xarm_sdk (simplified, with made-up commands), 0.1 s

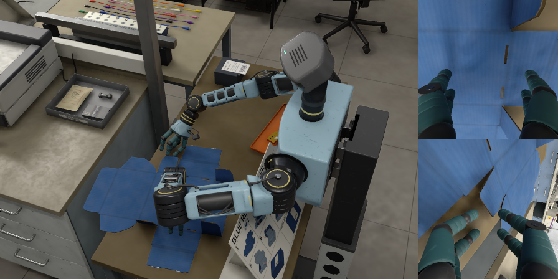R 611 -127 31, 30 67 -68, 29 62 73, 30, tips 18 -23 131, 19 23 131, -19 23 131, -19 -23 131. L 433 143 37, 1 -2 -100, -19 98 -2, 112, tips 18 66 131, 19 -66 131, -19 -66 131, -19 66 131. Base. Camera -106 1017 1491, 29 -62 -72, -92 -39 -4
right.set_servo_cartesian([611.0, -127.1, 30.7, 132.9, -0.2, 155.4])
right.set_gripper_position(226)
right.move_thumb(18.2, -22.8, 131.0)
right.move_index(18.6, 23.2, 131.3)
right.move_middle(-18.6, 23.1, 130.9)
right.move_ring(-18.6, -22.7, 130.9)
left.set_servo_cartesian([433.3, 143.1, 37.3, -178.9, 0.2, -169.2])
left.set_gripper_position(850)
left.move_thumb(18.4, 65.8, 131.3)
left.move_index(18.6, -66.0, 131.0)
left.move_middle(-18.6, -65.8, 130.9)
left.move_ring(-18.6, 66.1, 131.2)
base.move(0.0, 0.0, 0.0)

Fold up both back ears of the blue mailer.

right.set_servo_cartesian([610.4, -125.3, 29.7, 132.9, -0.2, 155.4])
right.set_gripper_position(230)
right.move_thumb(18.8, -23.5, 131.1)
right.move_index(18.6, 23.6, 131.2)
right.move_middle(-18.6, 23.5, 131.2)
right.move_ring(-18.6, -24.0, 131.4)
left.set_servo_cartesian([429.2, 146.0, 29.8, -180.0, -0.1, -169.7])
left.move_middle(-18.6, -66.0, 130.8)
left.move_ring(-18.6, 66.0, 131.2)
